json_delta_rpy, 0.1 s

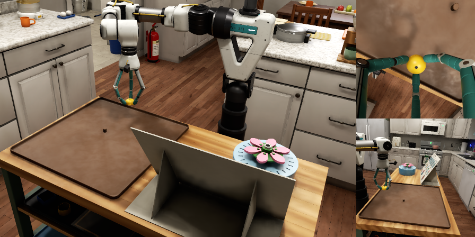R 382 -359 86, 2 1 -100, -8 -100 -2, 32, tips 0 -21 198, 20 12 199, -20 12 199. Base. Camera 1444 299 728, -80 -33 -50, -41 91 5

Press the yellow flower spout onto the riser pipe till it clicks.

{"arm": {"position": {"x": 5.0, "y": 25.3, "z": 4.5}, "rotation": {"roll": 0.1, "pitch": -0.3, "yaw": 0.0}, "grip": 0.10}}
